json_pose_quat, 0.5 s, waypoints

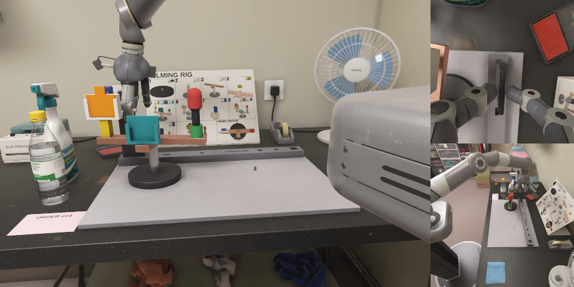R 824 243 159, 13 12 -98, 93 -36 8, 10, tips 0 -19 175, 30 123 158, 0 14 176, -30 122 159. Camera -33 357 330, 87 -39 -30, -42 -91 -2
{"arm": {"position": [0.824, 0.243, 0.159], "rotation": [0.014, -0.819, -0.567, -0.087], "gripper": 0.010, "thumb": [0.000, -0.019, 0.175], "index": [0.030, 0.123, 0.158], "middle": [0.000, 0.014, 0.176], "ring": [-0.030, 0.122, 0.159]}}

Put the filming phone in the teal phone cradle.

{"arm": {"position": [0.824, 0.244, 0.148], "rotation": [0.014, -0.821, -0.564, -0.088], "gripper": 0.000, "thumb": [0.000, -0.013, 0.176], "index": [0.030, 0.125, 0.157], "middle": [0.000, 0.009, 0.178], "ring": [-0.030, 0.125, 0.156]}}
